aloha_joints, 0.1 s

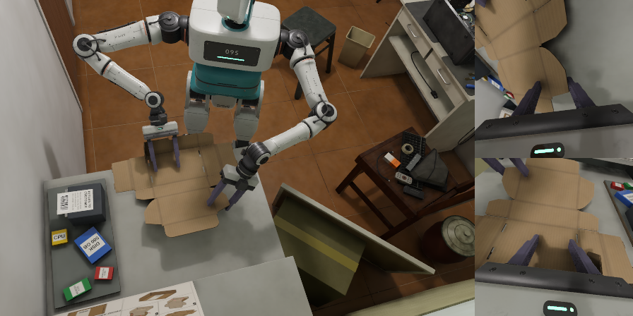R joints 79 68 -106 133 -162 48 -105, 487 -196 860, 72 26 -64, 34 -94 0, 76. L joints 79 25 -82 79 -107 57 65, 637 17 898, 42 -41 -81, -5 88 -47, 66. Torso joints 325. Base. Camera 1146 -33 2144, -49 7 -87, -7 99 12
[1.387, 0.429, -1.423, 1.381, -1.862, 0.992, 1.128, 0.51, 1.371, 1.190, -1.855, 2.316, -2.833, 0.839, -1.835, 0.60, 0.325, 0.000, 0.000, 0.000]

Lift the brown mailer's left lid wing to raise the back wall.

[1.351, 0.548, -1.391, 1.532, -1.857, 0.871, 0.984, 0.44, 1.369, 1.178, -1.864, 2.297, -2.809, 0.839, -1.843, 0.60, 0.324, 0.000, 0.000, 0.000]
